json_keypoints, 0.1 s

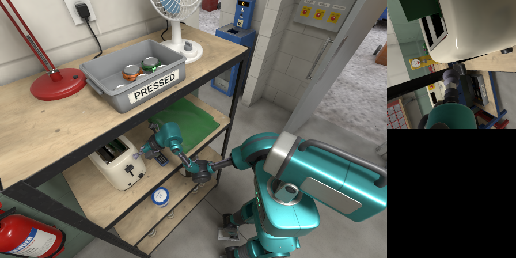R 536 -156 1195, 82 22 -52, -43 -37 -83, 40. Camera 298 223 1799, 1 -66 -76, -100 0 -1
{"arm": {"points": [437.6, -182.2, 1258.0, 549.2, -144.8, 1219.9, 523.6, -167.0, 1170.4]}}

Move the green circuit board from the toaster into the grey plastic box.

{"arm": {"points": [472.5, -239.2, 1272.5, 577.6, -182.0, 1241.3, 556.1, -202.4, 1189.1]}}
